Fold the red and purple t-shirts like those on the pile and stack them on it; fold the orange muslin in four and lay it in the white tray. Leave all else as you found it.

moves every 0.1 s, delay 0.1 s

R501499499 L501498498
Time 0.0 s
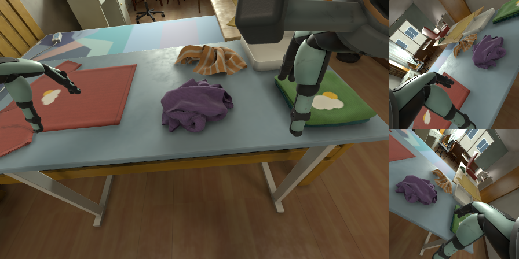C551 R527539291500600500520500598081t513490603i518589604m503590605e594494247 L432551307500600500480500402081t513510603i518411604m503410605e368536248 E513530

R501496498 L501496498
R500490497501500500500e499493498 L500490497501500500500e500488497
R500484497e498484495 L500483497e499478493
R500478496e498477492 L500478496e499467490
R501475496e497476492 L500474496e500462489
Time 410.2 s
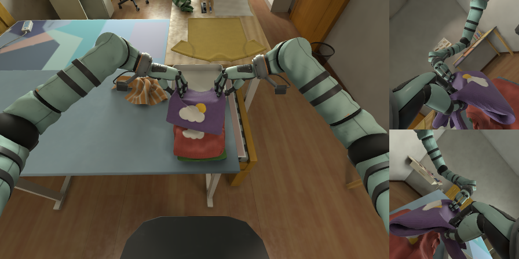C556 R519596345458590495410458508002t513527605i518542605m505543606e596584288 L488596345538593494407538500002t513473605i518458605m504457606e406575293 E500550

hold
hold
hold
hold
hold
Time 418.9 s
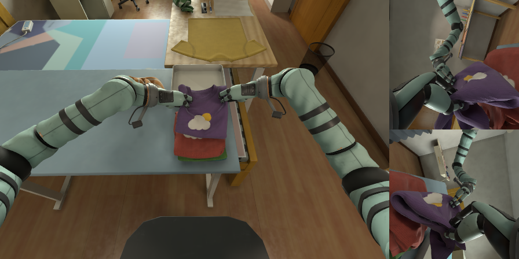C556 R523607350457580543410463479002t513527605i518542605m505543606e595598277 L492608345538580547408536512002t513473605i518458605m504457606e400587282 E500550

R500513512495500500500 L500513511495499500500
R500514511495500500500 L500514511495500501500
R500515510494500500500 L500515510493500501500
R501516509492500499500 L500515508492500500500
R500514506491501499500 L499514507492500500500
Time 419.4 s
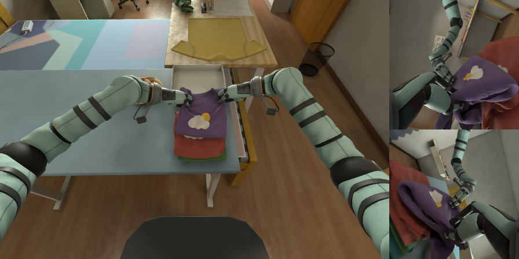C556 R523616356457584533410460483002t513527605i518542605m505543606e589596282 L492617351537585537407537507002t513473605i518458605m504457606e406589285 E500550

R500512504491501500500 L499512505491500500500
R500508503493500500500 L500509503493499500500
R500506501495500499500 L500506501495500500500
hold
R500499499
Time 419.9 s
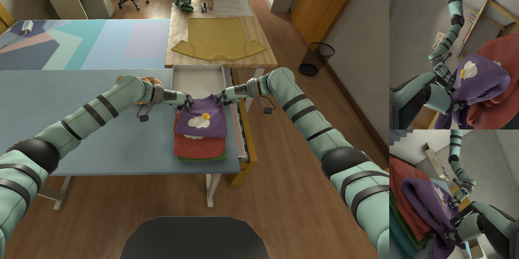C556 R523622358458588521409459489002t513527605i518542605m505543606e586595285 L492623353538589525408538503002t513473605i518458605m504457606e410590287 E500550

hold
hold
L500499499
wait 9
R500498497 L500497497500499500500
R499497496499499500500 L500497495499499500500
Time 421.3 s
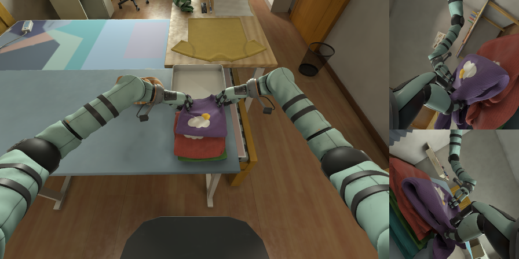C556 R523622358458588522409459489002t513527605i518542605m505543606e586595285 L492623353537589525408538502002t513473605i518458605m504457606e410589287 E500550

R499496494 L499496493
R499495491498499500500 L499496491498500500500
R499496489 L499496488498499500500
R499496489498499500500 L499496487498499500500
R499497489498499500500 L498497487498500499500
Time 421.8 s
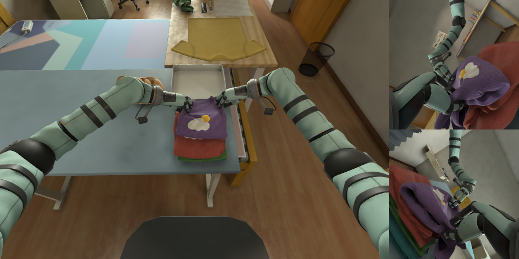C556 R523621354458589519409459489002t513527605i518542605m505543606e589595284 L492622349537590523407538499002t513473605i518458605m504457606e406589285 E500550

R499498489498500500500 L498498487498500499500
R499499488 L499499487498500500500
R499499488499500500500 L499498487
R499499488498499500500 L499498487498500500500
R499498489497499500500 L499499487
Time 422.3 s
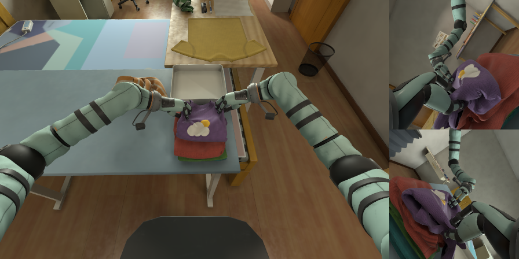C556 R522621349458589516409459490002t513527605i518542605m505543606e592597281 L491621342537591521408538498002t513473605i518458605m504457606e402589282 E500550

R499499489497500500500 L499500487497500500500t504468485
R499500489497500500500 L499500488496501500500
R499501490496500500500 L499501489496501500500
R499501491497500500500 L499501490497500500500
R500501493498500501500 L499501492498500500500
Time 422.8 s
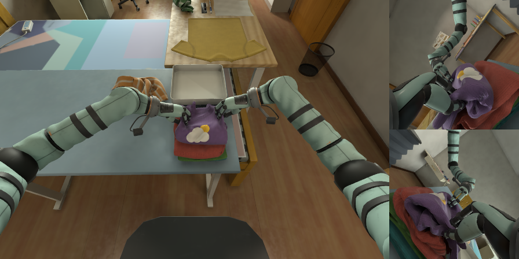C556 R522622343458590510409459493002t513527605i518542605m505543606e593598278 L491622336537592515408538496002t513472605i518458605m504457606e400589281 E500550

R500501494 L499500495498500500500
R500500496499500500500 L500499497
L500499498
hold
hold
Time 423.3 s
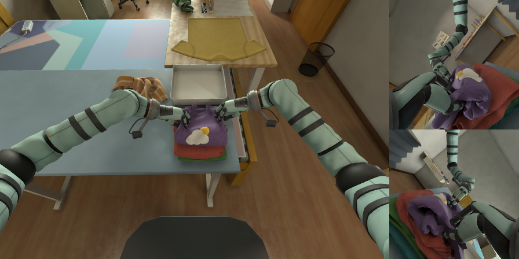C556 R522623341458590509409458494002t513527605i518542605m505543606e594598277 L491623334537592513408538495002t513472605i518458605m504457606e399589280 E500550

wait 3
R500498499 L500498499
R500495499501500500500 L500495499502500500500
R500492499503500500500 L500492499503500500500
R500488499505500500500 L500488499504500500500
R500485500506500500500 L500484500506500500500
R500482501507499500500 L500482501508500500500
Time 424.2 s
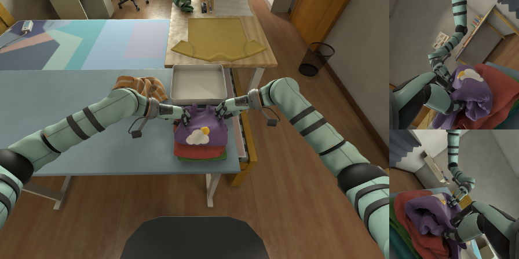C556 R522619342458590513409459491002t513527605i518542605m505543606e595597277 L491619334537591518408538497002t513472605i518458605m504457606e398588280 E500550

R500480502508499500500 L500481503508500500500
R500479503509500500500 L500479505509500500500
R500479505511500500500 L500479506511500500500
R500481507511500500500 L499481508511500500500
R500485509510500500500 L499485510510500500500
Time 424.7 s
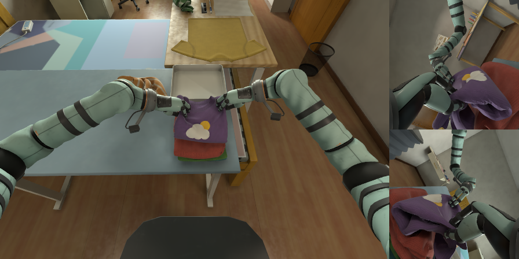C556 R522609345458586528409461484002t513527605i518542605m505543606e597596278 L491609338537587534408538504002t513472605i518458605m504457606e396585281 E500550

R500494512507500500500 L500494512507500500500
R500502514504500501500 L500502514504500499500
R500508515 L500508515
R500512514500500500500 L500512515500500500500
R500514513497500499500 L500513513497500501500
